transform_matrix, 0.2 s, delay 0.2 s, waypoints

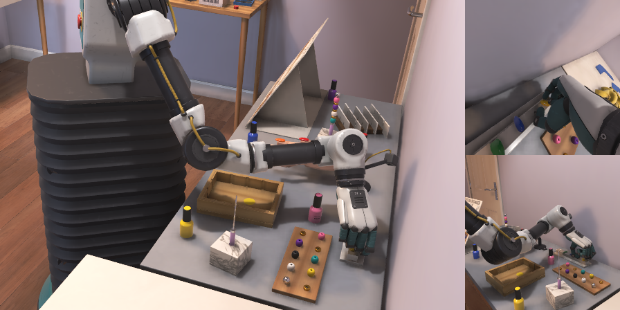R 439 -562 19, 0 1 -100, -8 -100 -1, 10, tips 18 29 107, 18 65 108, 7 44 74, -10 40 66, -21 39 59. Camera -132 -1349 761, 28 82 -50, 96 -28 7
matrix: 0.996 -0.084 -0.004 0.439 -0.084 -0.996 0.006 -0.562 -0.004 -0.006 -1.000 0.019; gripper: 0.010; thumb: 0.018 0.029 0.107; index: 0.018 0.065 0.108; middle: 0.007 0.044 0.074; ring: -0.010 0.040 0.066; little: -0.021 0.039 0.059

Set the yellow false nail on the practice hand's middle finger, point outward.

matrix: 1.000 0.015 -0.003 0.435 0.015 -1.000 -0.006 -0.566 -0.003 0.006 -1.000 0.019; thumb: 0.018 0.029 0.106; ring: -0.010 0.040 0.065; little: -0.021 0.038 0.059
